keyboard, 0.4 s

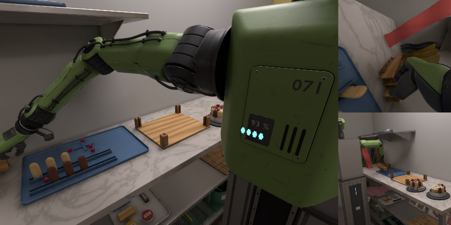R -589 378 523, -45 81 37, -69 -6 -72, 6, tips 15 32 124, 15 62 125, 6 44 74, -10 40 66. Base. Camera 1323, -1 39 92, 100 3 0

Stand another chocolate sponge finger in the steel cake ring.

> d6 f2 s5 i1 q10 l2 z7 thumb 0 -5 0 index 0 5 0 B 0 0 0.1
